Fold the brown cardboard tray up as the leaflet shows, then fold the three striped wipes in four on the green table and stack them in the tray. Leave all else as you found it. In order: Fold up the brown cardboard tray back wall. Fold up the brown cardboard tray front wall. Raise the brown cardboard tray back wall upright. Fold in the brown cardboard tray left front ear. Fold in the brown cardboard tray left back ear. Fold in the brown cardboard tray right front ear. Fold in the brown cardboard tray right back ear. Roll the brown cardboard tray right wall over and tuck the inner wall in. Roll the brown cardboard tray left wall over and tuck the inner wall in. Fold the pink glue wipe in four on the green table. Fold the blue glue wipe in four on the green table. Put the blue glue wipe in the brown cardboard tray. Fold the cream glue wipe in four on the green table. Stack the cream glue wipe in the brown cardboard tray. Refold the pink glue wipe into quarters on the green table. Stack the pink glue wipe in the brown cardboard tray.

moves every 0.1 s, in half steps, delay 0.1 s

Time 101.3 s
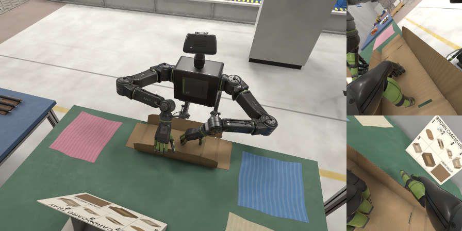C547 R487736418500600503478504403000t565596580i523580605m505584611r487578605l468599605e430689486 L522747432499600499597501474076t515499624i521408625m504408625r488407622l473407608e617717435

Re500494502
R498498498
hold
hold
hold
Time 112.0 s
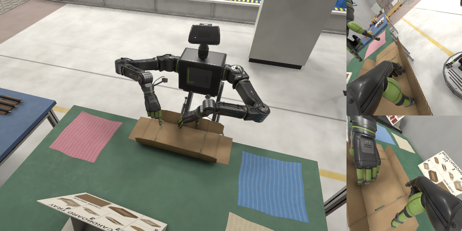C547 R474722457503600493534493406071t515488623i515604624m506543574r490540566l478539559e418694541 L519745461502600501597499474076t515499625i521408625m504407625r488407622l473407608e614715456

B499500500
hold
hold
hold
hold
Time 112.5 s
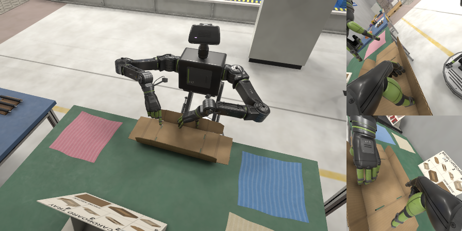C547 R474722458503600493534493406071t515488623i515604624m506543574r490540566l478539559e418694541 L520745461502600501597499474076t515499625i521408625m504407625r488407622l473407608e614715457

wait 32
R507500508t500513502i500491501 L501498496
R513504515t500516502i500488501 L501496488
R520506523498502500500i500489500 L500496482
R525508528 L499494475
R526510530500502500500i500493489 L500494473
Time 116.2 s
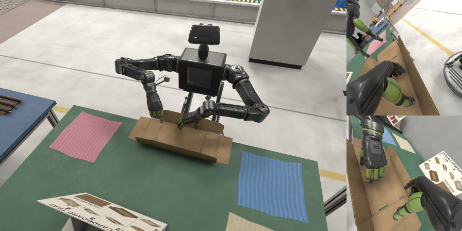C547 R477724461503600492533492406048t515504627i515590626m506543574r490540566l478539559e418695542 L519745458502600501597499474076t515499625i521408625m504407625r488407622l473407608e613715457

R526510530500502500500t499499497i500488482 L502496474
R526510532498502500500t500503494i501489484 L502496472
R526510532498502500500t500509486i501493491 L502496472
R526510530500502500500t501511484 L502498474500502502500
R527508528500502500500t500510487 L504498474500504502500
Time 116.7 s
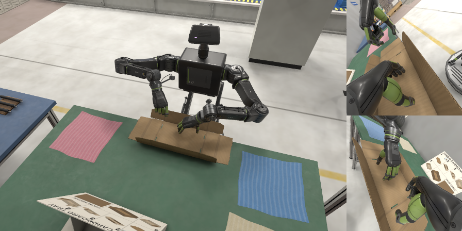C547 R484727469503600491531491405034t516511616i516576608m506543574r490540566l478539559e417695544 L519744450502600501596499474076t515499625i521408625m504407625r488407622l473407608e612715456

R526508530498502500500t499501501i500496499m500500499 L506498473
R526510530498502500500t500508502i502489497m500500497r500500497l501500498 L506498473498502500500
R526510530500502500500t500502498i500499500m500501500r500500499l501500500 L505500475498502500500
R526510530500502500500t501508495i501495499m500500499r500500499l501500499e503492497 L504498472500502502500
R526510530t500497496i499506502m500500502r500500501l500500501e503492497 L504498472500502502500
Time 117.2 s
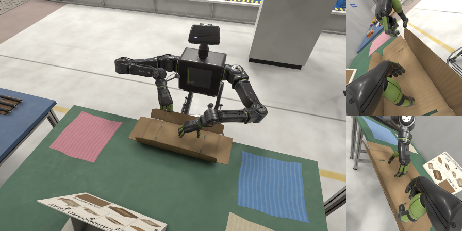C547 R490730477503600491529490405021t516521609i517570606m506544573r490540565l479539559e417695544 L520744443501600501596499471076t515499625i521408625m504407625r488407622l473407608e610715456

R527512528498502500500t500498498r500500501e504496493 L504498472498504500500
R525518518498504500500 L504498474
R523524509498504500500 L505498475500502502500
R522530503496506499500 L505502475500502502500
R521530498496506499500 L505504478
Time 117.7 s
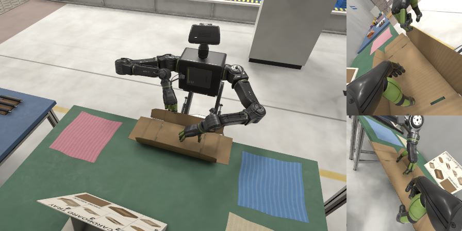C547 R497735482503599489526488404025t516519606i517574608m506544574r490540566l478539559e418695541 L521745435500600500595500469076t515499625i521408625m504407625r488407622l473407608e608715456

R519524498496504499500 L503506488
R513518499 L501508496
R508508502498502500500
hold
L502498502
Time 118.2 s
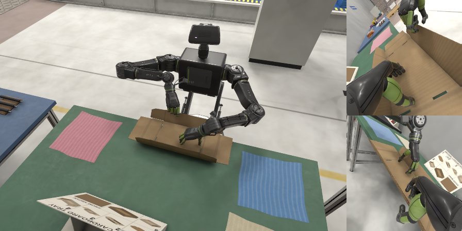C547 R500741481503599486523486404025t516519606i517574608m506544574r490540566l478539559e420698536 L521746432500600500595500468076t515499625i521408625m504407625r488407622l473407608e607716456

hold
L502500502
L500504502
L500508502
L502512502
L502516500500502500500
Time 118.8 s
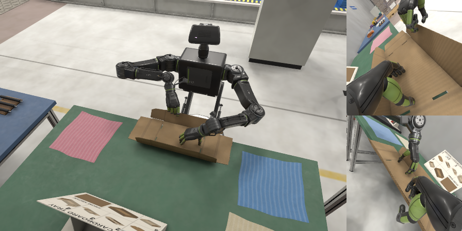C547 R500741481503599486523486404025t516519606i517574608m506544574r490540566l478539559e420698536 L521747432500600500595500468076t515499625i521408625m504408625r488407622l473407608e607717456

R500500500 L502520500
L502524500m500499501
L504526501
L504528501t500498499
Lm500498501
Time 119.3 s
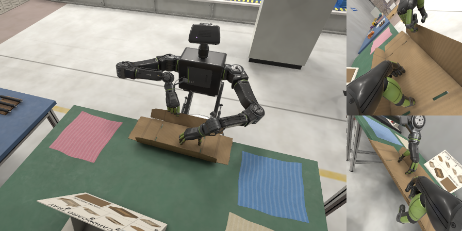C547 R500741481503599486523486404025t516519606i517574608m506544574r490540566l478539559e420698536 L521747432499600499595501468076t515500625i521408625m504409625r488407622l473407608e607717456

L504530501i500499500
Lm500497502
Lt500497501
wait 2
R499502496 Lt500496501
R498508489 Lm500496502
R497512485 Lt500495501
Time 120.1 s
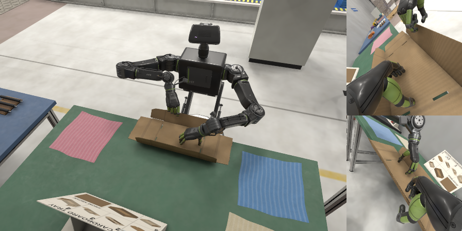C547 R500741481503599486523486404025t516519606i517574608m506544574r490540566l478539559e420698536 L521747433498600499595501468077t515500624i521408625m504409625r488407622l473407608e607717456

R498516483 Lm500495502
R498516481
R496514481 Lt500495501
R494506480502500500500
R494498478 Lt499494500m500494501
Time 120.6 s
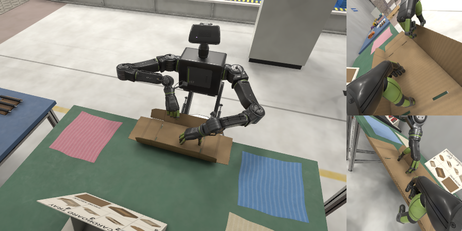C547 R499745477503599486523486404025t516519606i517574608m506544574r490540566l478539559e420701535 L521747432498600499595501468077t515500624i521408625m504409625r488407622l473407608e607717456

R494490478500504498500
R494486480502508498500
R492484482502508500500t501500500
R490486479502508500500e508482493
R491488478504508501500
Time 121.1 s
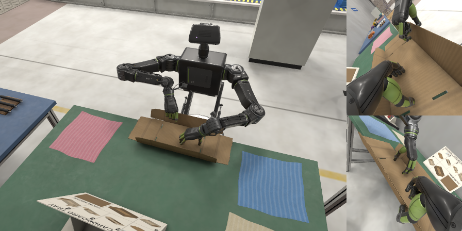C547 R498742472503599488519487403025t516519606i517574608m506544574r490540566l478539559e421700533 L521747432498600499595501468076t515499624i521408625m504408625r488407622l473407608e607717456

R491490478504508501500
R491492476502508500500t500501500
R491494476502508500500 Lm500495502
R491494476502508500500 Lt500494501
R489496475502508500500
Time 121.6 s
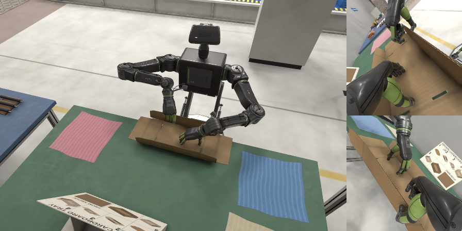C547 R495740466501599490511490401025t518519607i517574608m506544574r490540566l478539559e423697530 L521747432498600499595501468076t515499624i521408625m504408625r488407622l473407608e607718456

R489500475504508501500
R489504475504508501500t499502499
R489506475502508500500t498502499
R489506475502506500500 Lm500494501
R489508475502504500500
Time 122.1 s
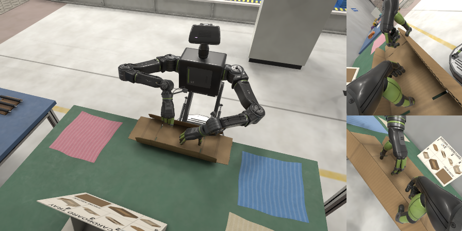C547 R493740461500600493504493400025t518518607i517574608m506544574r490540566l478539559e425697527 L521747432498600499595501468076t515499624i521408625m504408625r488407622l473407608e607718456

R491510476t498502499
R492510480
R495510487t498502499
R496506491t498502499
hold
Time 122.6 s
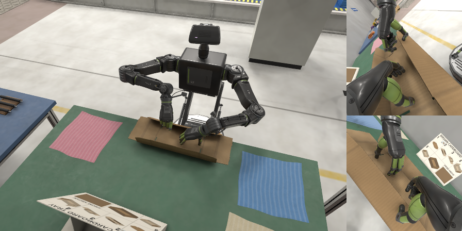C547 R491742456500600493502493400025t517519606i517574608m506544574r490540566l478539559e426698526 L521747432498600499595501468076t515499624i521408625m504407625r488407622l473407608e607718456

Rt498502499
hold
R499504496
R497508493
R496512491
R494514489
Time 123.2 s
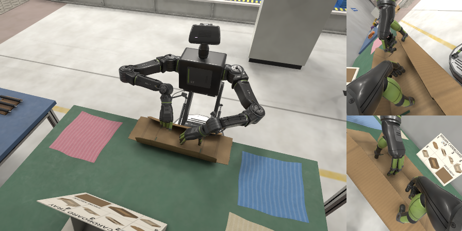C547 R491743455500600493502493400024t516520606i517574608m506544574r490540566l478539559e426698525 L521747432498600499595501468076t515499624i521408625m504407625r488407622l473407608e607718456

R495514487
R494514489
Rt500501500
Lm502495501
hold
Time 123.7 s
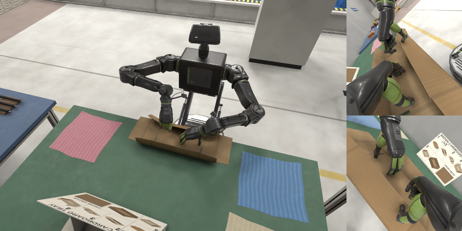C547 R490743454500600493502493400025t517519606i517574608m506544574r490540566l478539559e426699525 L521747432498600499595501468076t514499624i521408625m503407625r488407622l473407608e607718456

Rt500501500 Lt501495501
hold
Rt500501500
hold
hold
R497512493t501501500 Lt501495500
hold
hold
hold
Lm502494502
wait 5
Rt501502500 Lt501495501
Lm502494501
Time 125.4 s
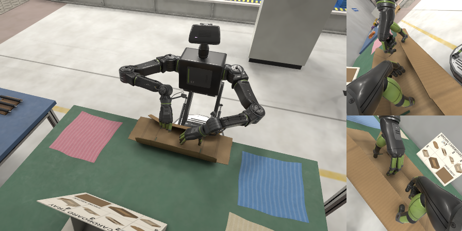C547 R490743454500600493502493400025t518519606i517574608m506544574r490540566l478539559e426699525 L521747432498600499595501468076t515499624i521408625m504408626r488407622l473407608e607718456

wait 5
Lt501495500
hold
hold
hold
Lm501494501
hold
Lm501494500
hold
hold
Lt501495501
Lm501495501
Rt502502501 Lm501496501
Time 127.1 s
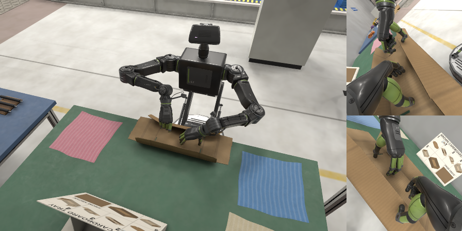C547 R490743454500600493502493400025t518519606i517574608m506544574r490540566l478539559e426699525 L521747432499600499595501468077t515499624i521408625m504406625r488407622l473407608e607718456

hold
Lm501496502
Lt502495501
Rt501503501 Lm501497502
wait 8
Lt502494500
hold
Rt501504501
hold
hold
Lm500497501
L502532500
Rt501505500 Lt502493501
hold
Lm500498501
hold
hold
Lt503493501m501498502
hold
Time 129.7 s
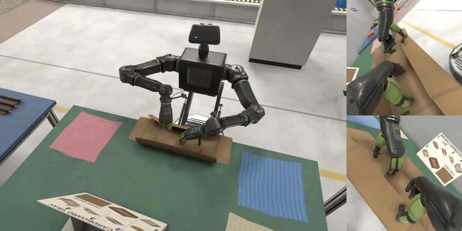C547 R490743454500600493502493400025t518519606i517574608m506544574r490540566l478539559e426699525 L521747432498600499595501468077t515499624i521408625m504407625r488407622l473407608e607718456

hold
Lm501499502
hold
hold
hold
hold
hold
Lm500499501
Lt503492501
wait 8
Rt502505501 Lt503492501
Lm501500501
hold
R499512494
R500508498
R503504505
R507500514498498500500t501505501
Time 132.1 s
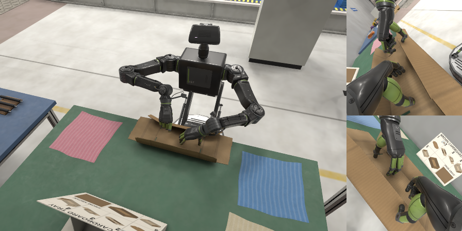C547 R490743455500600493502493400024t518520606i517574608m506544574r490540566l478539559e426699525 L521747432499600499595501468077t515499625i521408625m504407625r488407622l473407608e607718456

R510496521 Lt503491501m500500502
R511494525498496500500e494490511
R511492525498494500500t500499500 Lt502491500
R511490525498492500500
R508488522498492500500t499498500
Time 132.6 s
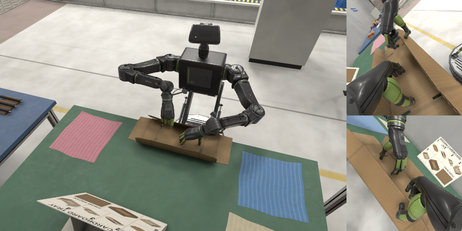C547 R493741461501600491506491401021t519523607i517574608m506544574r490540566l478539559e425697527 L521747432498600499595501468077t516499624i521408625m505407625r488407622l473407608e607717456

R504482517500498500500t499498500
R499476512504506499500t499498500 Lm499501502
R496474507506510499500 Lt501491501
R495472503508510502500t499499499
R495476503506510501500t499499499 Lm499501501
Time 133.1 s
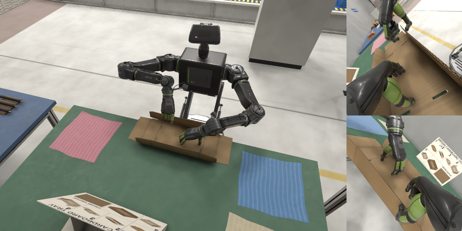C547 R493735465501600493503493400024t518520607i517574608m506544574r490540566l478539559e424694529 L521747432498600499595502467077t515499624i521408625m504407625r488407622l473407608e607717456

R496484501504508499500t499499499 Lm499501501
R498492500t499500500
hold
R498500498 Lt501490501
hold
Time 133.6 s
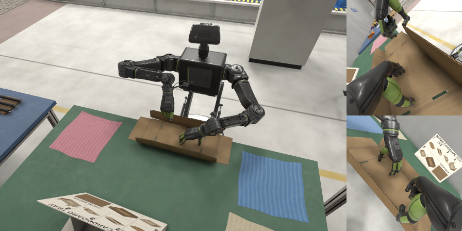C547 R493732466501600496499496400024t517519606i517574608m506544574r490540566l478539559e425691528 L521747432498600499595501467077t515499624i521408625m504407625r488407622l473407608e607717456

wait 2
R499502496
R497502495
R499502496 Lm500502502
Lt501490501
hold
Lt501489501
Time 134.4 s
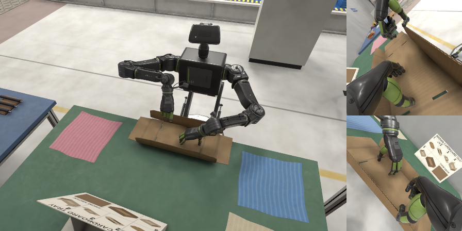C547 R492732465501600496499496400024t516519606i517574608m506544574r490540566l478539559e425692528 L521747432498600499595501467077t515499624i521408625m504407625r488407622l473407608e607717456

R497500497t499493505i499509507
R487496493502502500500t499489512i499511512
R476492487502506500500t499489512
R467488481502510500500t499494508i499506506
R460486475502512500500t499498503 L502532500
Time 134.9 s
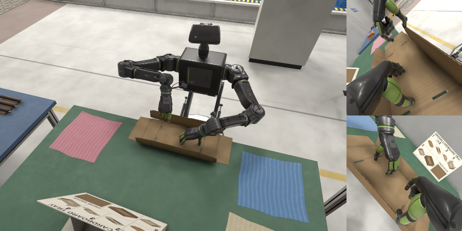C547 R489731463500600497496497400041t515509618i515585619m506544574r490540566l478539559e425692529 L521747432498600499595501468077t515499624i521408625m504407625r488407622l473407608e607717456

R458486475504510501500
R458486475504510501500t500499501e498490508 Lt501489501
R458486475502512500500
R458488475502512500500 Lm499502501
R459490473502510500500
